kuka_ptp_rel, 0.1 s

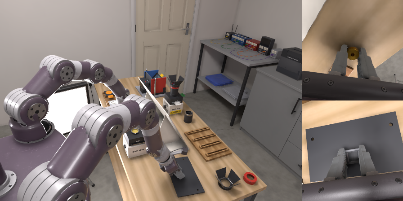R joints -23 58 35 67 -105 24 -34, 562 -71 27, 53 -21 -82, -37 -93 0, 28. L joints 23 58 40 44 0 36 85, 507 375 21, 1 0 -100, -95 -31 -1, 24. Torso joints 813. Base. Camera 67 -506 810, 50 69 -53, 83 -56 4

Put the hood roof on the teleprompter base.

R: PTP_REL {A1 0.42, A2 -3.50, A3 0.94, A4 2.55, A5 -0.48, A6 -0.14, A7 0.09}
R: GRIP(0.1)
L: PTP_REL {A1 -0.48, A2 -4.50, A3 2.21, A4 3.01, A5 0.58, A6 -2.18, A7 0.50}
L: GRIP(0.5)
